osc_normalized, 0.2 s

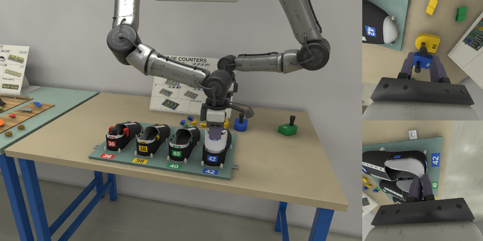R 306 130 138, -12 0 -99, 99 8 -12, 7. L -50 126 120, 0 0 -100, -98 -17 0, 38. Base. Camera 1134 217 538, -89 -22 -39, -24 97 2

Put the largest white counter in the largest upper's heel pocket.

[0.008, -0.004, -0.027, -0.012, 0.006, -0.014, 1.00, 0.000, 0.000, 0.000, 0.000, 0.000, 0.000, 0.19, 0.000, 0.000, 0.000]
